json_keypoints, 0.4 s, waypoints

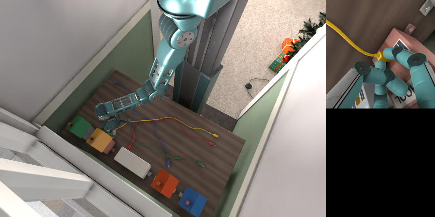R 458 -132 45, 45 10 -89, 86 21 46, 21, tips 0 29 103, 12 7 153, -11 7 155. Base. Camera 463 307 1083, -29 -29 -91, -70 72 -1
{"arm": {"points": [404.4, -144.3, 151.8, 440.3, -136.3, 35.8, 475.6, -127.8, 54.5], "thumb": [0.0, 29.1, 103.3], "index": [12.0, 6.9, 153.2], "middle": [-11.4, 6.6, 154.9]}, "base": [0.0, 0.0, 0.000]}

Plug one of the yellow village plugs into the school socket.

{"arm": {"points": [406.2, -143.1, 150.7, 436.3, -136.1, 31.6, 483.3, -124.7, 56.6], "thumb": [0.0, 28.8, 103.9], "index": [19.0, 10.9, 153.2], "middle": [-20.3, 11.9, 154.6]}, "base": [0.1, 0.0, 0.000]}
